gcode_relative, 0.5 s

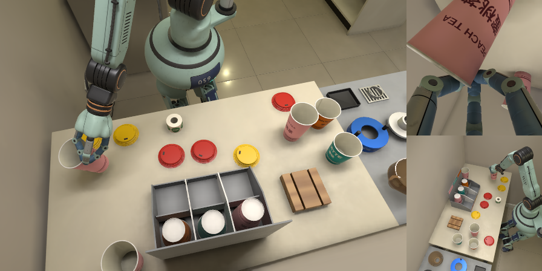R 219 -522 170, 26 -62 -74, 89 45 -7, 0, tips 0 -10 146, 7 3 146, -5 3 147. Base. Camera 637 -426 823, -39 28 -88, 58 82 0

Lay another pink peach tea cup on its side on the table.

G91 G1 X22.6 Y112.1 Z9.6 A17.3 B9.1 C-3.0 S0.0
M100 (thumb) 0.0 0.9 -1.0
M100 (index) -1.9 0.0 -1.9
M100 (middle) 2.1 -1.0 -1.9
